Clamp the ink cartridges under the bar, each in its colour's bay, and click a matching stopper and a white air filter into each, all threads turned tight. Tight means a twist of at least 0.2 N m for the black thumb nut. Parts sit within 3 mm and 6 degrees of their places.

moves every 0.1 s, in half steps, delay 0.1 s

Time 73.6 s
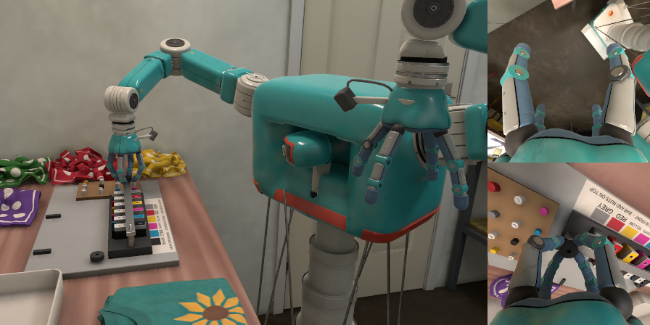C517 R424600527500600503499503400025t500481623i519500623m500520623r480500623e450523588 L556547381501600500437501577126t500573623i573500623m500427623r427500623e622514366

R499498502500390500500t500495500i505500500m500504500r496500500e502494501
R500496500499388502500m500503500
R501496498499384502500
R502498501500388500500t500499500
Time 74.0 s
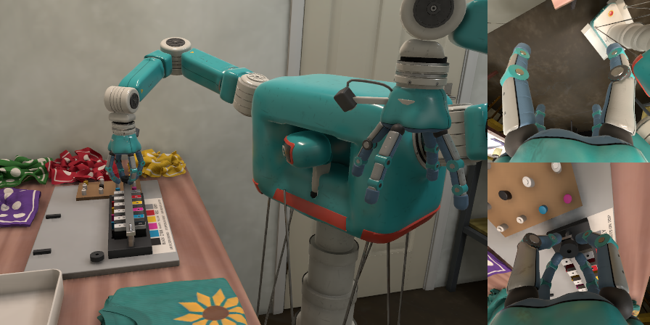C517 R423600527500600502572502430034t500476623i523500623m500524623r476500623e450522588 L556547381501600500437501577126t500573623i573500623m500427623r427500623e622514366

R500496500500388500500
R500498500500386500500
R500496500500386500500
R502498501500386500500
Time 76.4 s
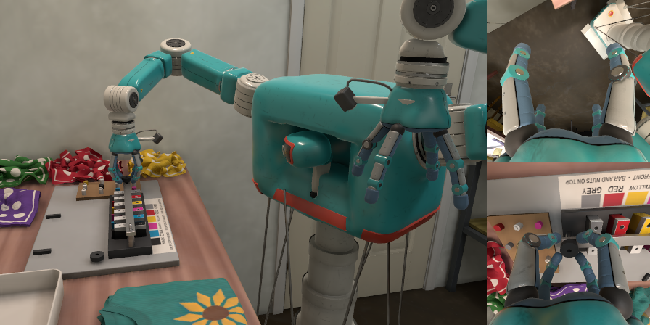C517 R424600527501600502452502412035t500476623i524500623m500525623r476500623e450523588 L556547381501600500437501577126t500573623i573500623m500427623r427500623e622514366

R502498501
hold
Rt500504500i497500500m500497500r504500500
R500496500500504500500i496500500m500496500
R500496500500508500500t500505500i496500500r504500500
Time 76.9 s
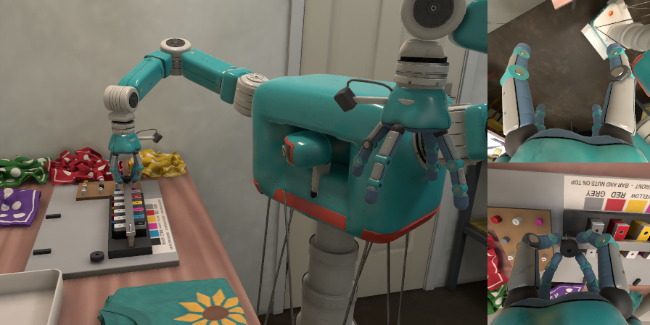C517 R424600527501600502456502410034t500477623i524500623m500524623r476500623e450522588 L556547381501600500437501577126t500573623i573500623m500427623r427500623e622514366

Rt500505500i496500500m500496500r505500500
Rt500505500i496500500m500496500
Rt500499500i501500500m500496500r502500500
Rt500504498i495500498m500495498r506500498
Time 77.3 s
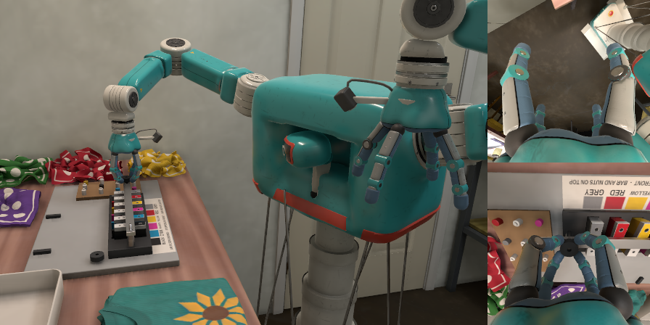C517 R423599527501600502453502412026t500481624i520500623m500520623r481500624e450522588 L556547381501600500437501577126t500573623i573500623m500427623r427500623e622514366

Rt500511495i485500493m500486493r515500493
R502498501t500516492i478500489m500480489r521500488
R502496501500508500500t500512494i483500492m500484492r516500491
R502496501499546502500t500512494r516500492
R502496501499588502500i483500491m500484492r516500491
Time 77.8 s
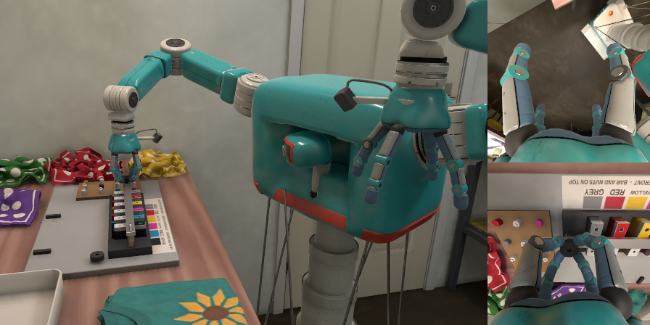C517 R423600527501600502451503413022t500483623i518500623m500518622r483500622e450522588 L556547381501600500437501577126t500573623i573500623m500427623r427500623e622514366

R502496501500608500500t500512494r517500491
R500496500500614500500i482500491
R500496500500616500500t500513493m500483491
R500496500500614500500i482500490m500482491r518500490
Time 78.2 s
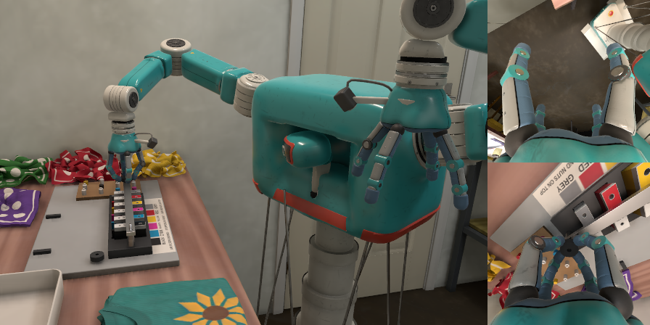C517 R424600527501600502405501468022t500483623i518500622m500518622r483500622e450523588 L556547381501600500437501577126t500573623i573500623m500427623r427500623e622514366

R500496500500614500500i481500490r519500490
R500496500500614500500t500514493
R500496500499614502500m500481490r520500489e503494500
R500496500499616502500t500515492i480500489
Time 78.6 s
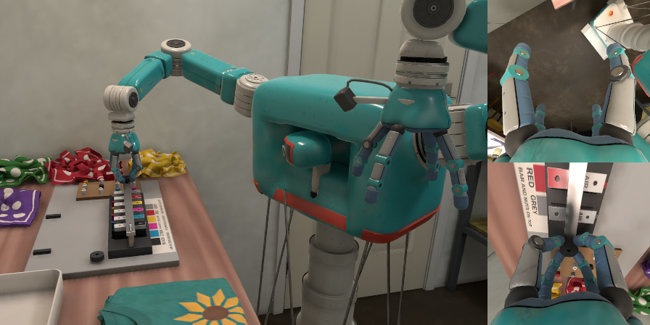C517 R424600526501600501413500549022t500483623i518500622m500518622r483500622e450523589 L556547381501600500437501577126t500573623i573500623m500427623r427500623e622514366

R500496500500616500500i479500489m500480489r521500488
R500496500500614500500t500516491i478500488m500479488r522500487
R500496500500614500500
R500496500500614500500
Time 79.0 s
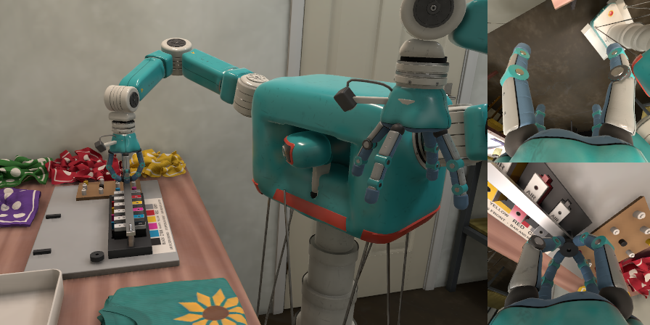C517 R424600526500600500479500598022t500483623i518500622m500518622r483500622e450522589 L556547381501600500437501577126t500573623i573500623m500427623r427500623e622514366

R502496501500614500500
R502496501500614500500
R502496501500616500500e500494497
R502496501500614500500
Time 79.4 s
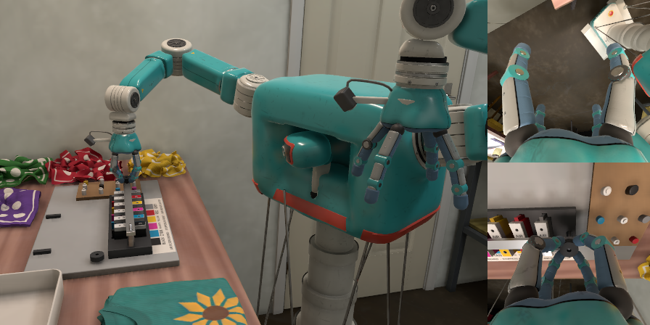C517 R423600526499600500560500580022t500483622i518500622m500518622r483500622e451523589 L556547381501600500437501577126t500573623i573500623m500427623r427500623e622514366

R502496501500614500500
R502496501501614498500
R502496501501614498500
R502496501500614500500
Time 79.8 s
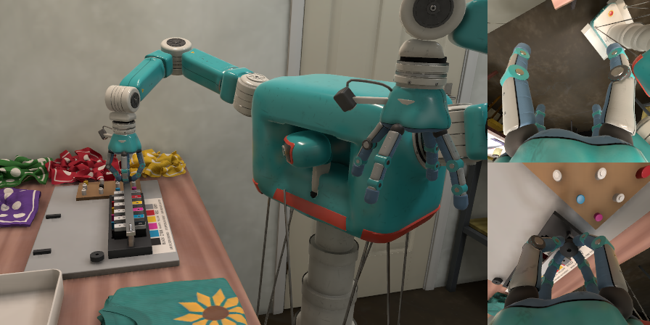C517 R423600526499600501600501508022t500483622i518500622m500518622r483500622e450522588 L556547381501600500437501577126t500573623i573500623m500427623r427500623e622514366

R502496501500614500500
R502496501500614500500
R502496501500614500500
R502496501500614500500e499494494
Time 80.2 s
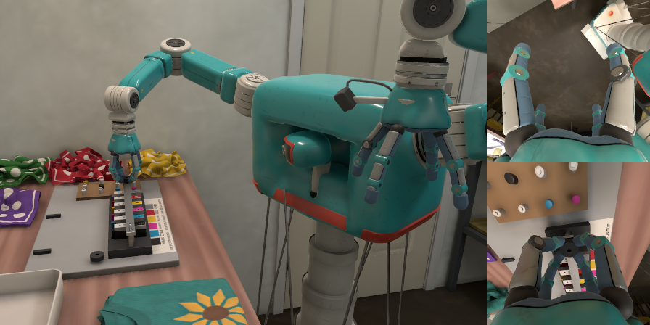C517 R423600527500600502572502431022t500483622i518500622m500518622r483500622e450523588 L556547381501600500437501577126t500573623i573500623m500427623r427500623e622514366

R502496501500614500500
R502496501500606500500
R502496501500568500500
R502496501500526500500
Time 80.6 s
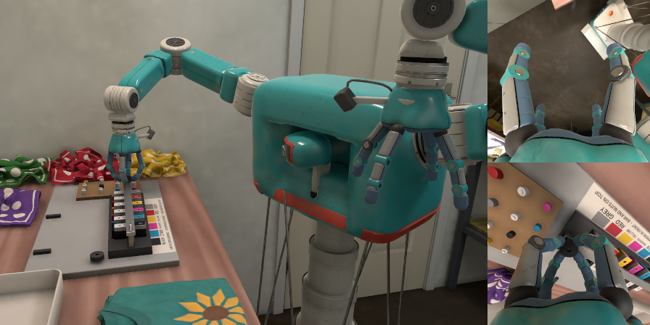C517 R423600527500600502499502400022t500483622i518500622m500518622r483500622e450522588 L556547381501600500437501577126t500573623i573500623m500427623r427500623e622514366

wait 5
R502494501
hold
hold
R502494501500496500500t500508497i488499495m500489495r512499495
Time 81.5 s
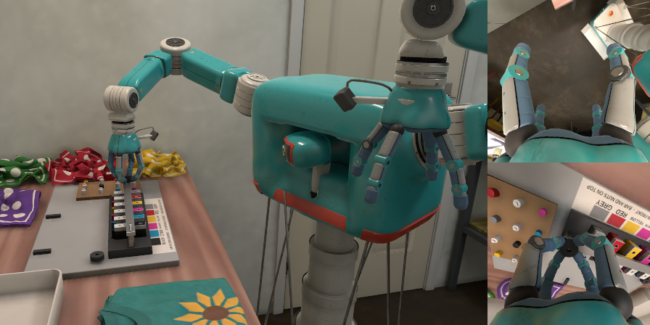C517 R423600527501600502487502401022t500483622i518500622m500518622r483500622e450522588 L556547381501600500437501577126t500573623i573500623m500427623r427500623e622514366

R502494501500494500500t500501500i499500500m500499500r501500500
R502494501500492500500t500499500i501500500m500501500r499500500
R502496501500484500500t500498499i502500499m500502499r498500499
R502498501499448502500t500497499i503500499m500503499r497500499
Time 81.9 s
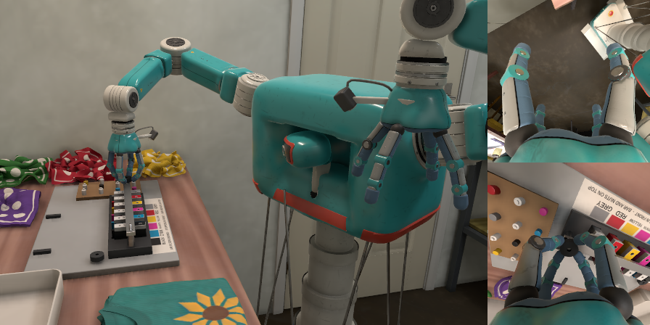C517 R423600527501600502491502400025t500481623i520500623m500520623r481500623e450522588 L556547381501600500437501577126t500573623i573500623m500427623r427500623e622514366

R503498500499410502500t500496500i503500500m500503500r497500500
R503496500500392500500t500497500m500503500r497500500
R500498500500388500500t500498500i502500500m500501500
R500498500500386500500t500498500i502500500m500501500r498500500
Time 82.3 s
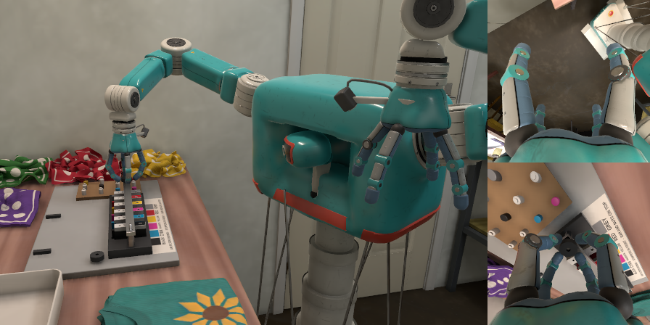C517 R424599527500600502546502411032t500477623i523500623m500523622r478500623e450522588 L556547381501600500437501577126t500573623i573500623m500427623r427500623e622514366

R500498500500386500500
R502498501500386500500m500501501e501494498
R502498501500386500500
R500496500499388502500r499500500
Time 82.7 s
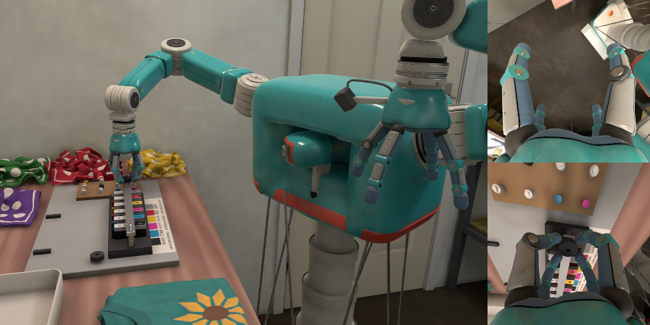C517 R424600527500600502597501475035t500476623i524500623m500524623r476500623e450522588 L556547381501600500437501577126t500573623i573500623m500427623r427500623e622514366

R502498501500386500500
R502496501500386500500
R500496500500386500500
R500498500500388500500
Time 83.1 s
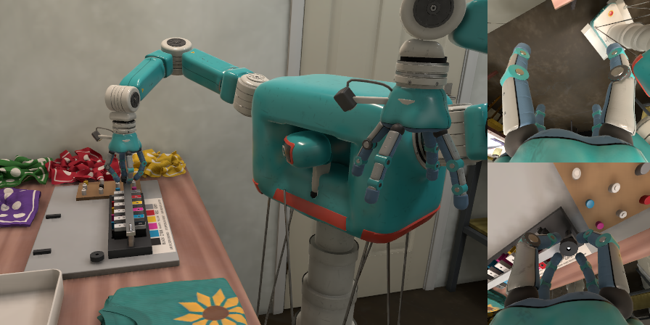C517 R424599526499600501583500556036t500476623i524500623m500525623r475500623e450522589 L556547381501600500437501577126t500573623i573500623m500427623r427500623e622514366

R500498500500388500500
R502498501500386500500
R502496501499386502500
R502496501499388502500e501494498
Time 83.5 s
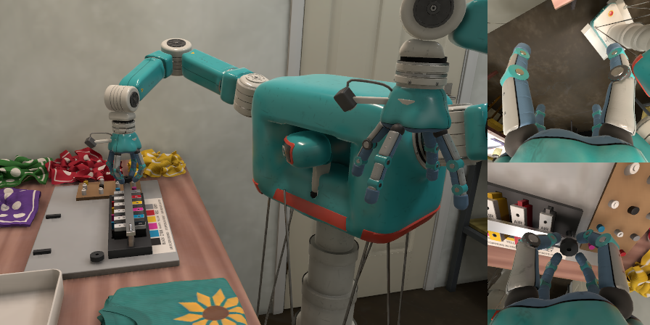C517 R424599526500600501514499599036t500476623i524500623m500525623r475500623e450523589 L556547381501600500437501577126t500573623i573500623m500427623r427500623e622514366

R502498501500386500500
R500498500500386500500
R500498503500386500500
R500496500500386500500
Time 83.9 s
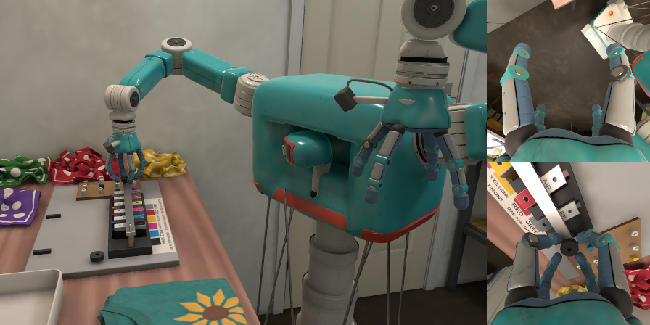C517 R424599526500600501436500577036t500476623i524500623m500525623r475500623e450522589 L556547381501600500437501577126t500573623i573500623m500427623r427500623e622514366

R502498501500386500500
R502498501500386500500
R502498501500386500500
R502498501500388500500
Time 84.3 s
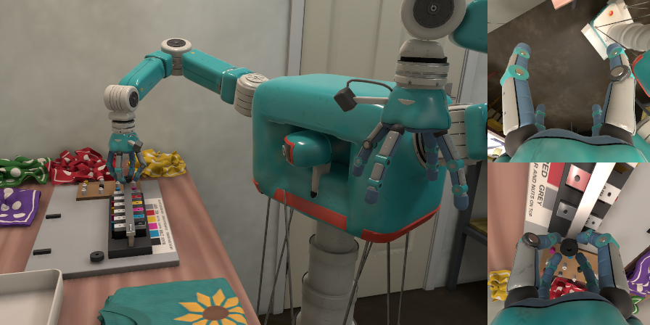C517 R424599527501600501400501503036t500476623i524500623m500525623r475500623e450523589 L556547381501600500437501577126t500573623i573500623m500427623r427500623e622514366

R500498500500386500500
R500498500500386500500e500494497
R502498501500396500500
R502496501500434500500
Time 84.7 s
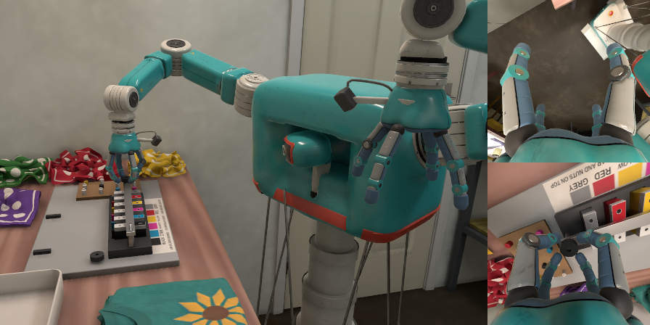C517 R424600527501600502431502428036t500476623i524500623m500525623r475500623e450523588 L556547381501600500437501577126t500573623i573500623m500427623r427500623e622514366

hold
hold
hold
hold
hold
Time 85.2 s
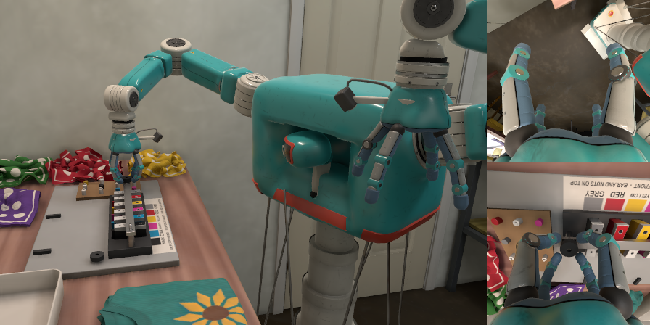C517 R424599527501600502454502411036t500476623i524500623m500525623r475500623e450522588 L556547381501600500437501577126t500573623i573500623m500427623r427500623e622514366

R500498500
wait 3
R500498500500502500500t500504500i496500500m500495500r504500500
R500498500500506500500
Rt500504500i496500500m500495499r504500500
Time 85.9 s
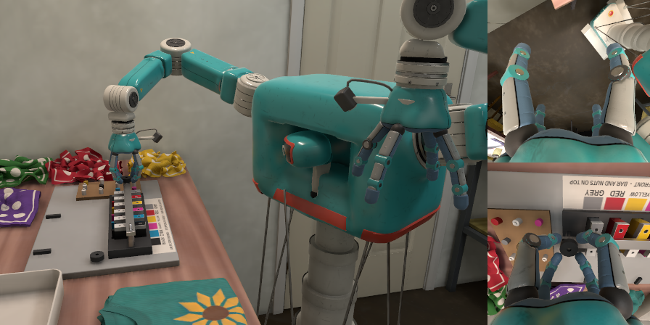C517 R424600527501600502453502412032t500477623i523500623m500523623r477500623e450522588 L556547381501600500437501577126t500573623i573500623m500427623r427500623e622514366

R502498501t500504500i496500500m500494499r504500500
Rt500504500i496500500m500495500r504500500
Rt500504500i496500500m500501500r504500500
Rt500499500i498500500m500501500r502500500
Rt500506497i492500496m500489495r509500496
R502498501499508502500t500512494i483500491m500479490r517500491
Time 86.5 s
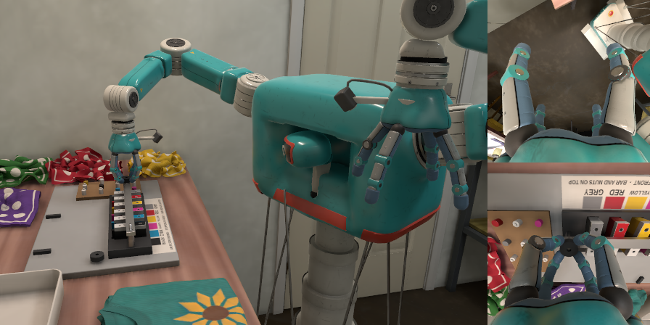C517 R424600527501600502452502412025t500482623i519500623m500520623r481500623e450522588 L556547381501600500437501577126t500573623i573500623m500427623r427500623e622514366

R502498501499548502500t500517491i477500486m500474485r523500486
R502498501500590500500i478500487m500476486
R500496500500608500500t500515492
R500496500500612500500r522500488
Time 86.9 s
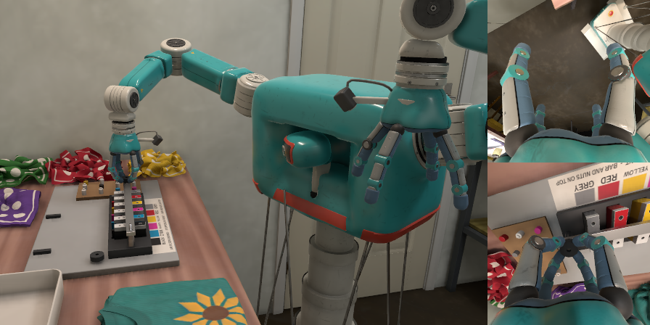C517 R424600527500600502425501433021t500483622i517500622m500518623r483500622e450523588 L556547381501600500437501577126t500573623i573500623m500427623r427500623e622514366

R500496500500614500500
R500496500500614500500
R500496500500614500500
R500496500500616500500e502496501
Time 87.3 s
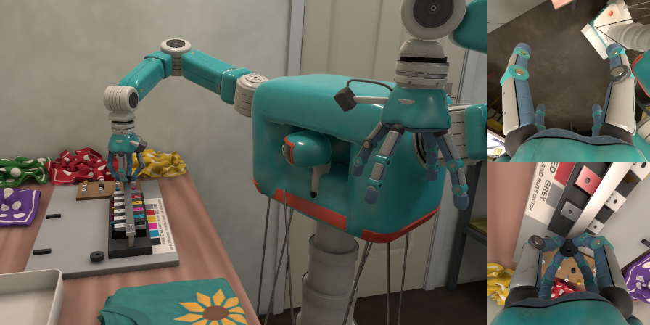C517 R424600526501600502401501510021t500483622i517500622m500517622r483500622e450523588 L556547381501600500437501577126t500573623i573500623m500427623r427500623e622514366

R502496501499614502500
R502496501499614502500
R502498501500612500500
R500496500500614500500
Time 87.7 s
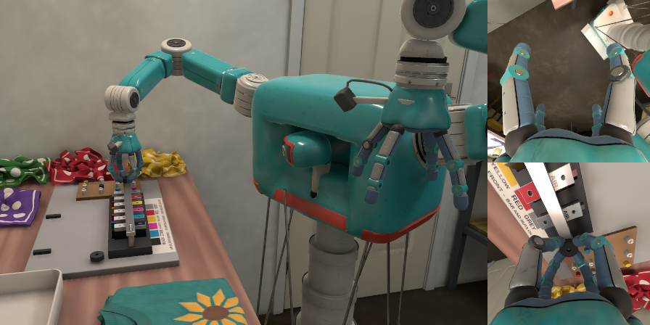C517 R424600526500600501442500582021t500483622i517500622m500517622r483500622e450523589 L556547381501600500437501577126t500573623i573500623m500427623r427500623e622514366

R502496501500614500500
R502498501500614500500e501494498
R502498501500614500500
R502496501500614500500
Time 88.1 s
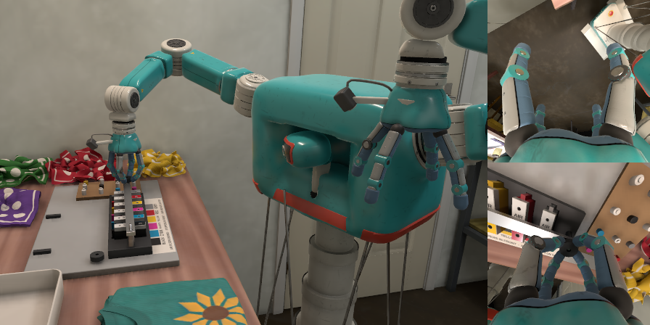C517 R423600526500600501522499597021t500483622i517500622m500517622r483500622e450522589 L556547381501600500437501577126t500573623i573500623m500427623r427500623e622514366

R502496501500614500500
R502498501500614500500
R502498501500614500500
R502496501500614500500
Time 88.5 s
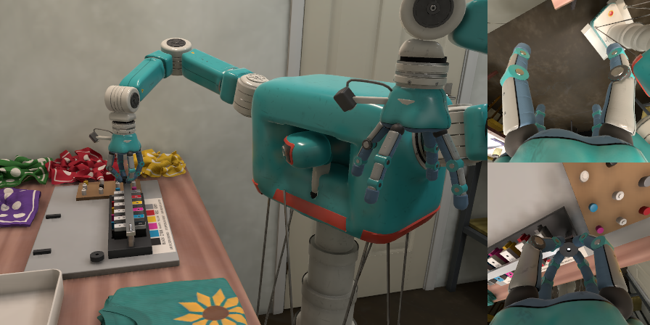C517 R423600526499600501588500548021t500483622i517500622m500517622r483500622e450522588 L556547381501600500437501577126t500573623i573500623m500427623r427500623e622514366

R502498501500614500500
R502498501500616500500e498494496
R502496501500616500500
R502498501500614500500
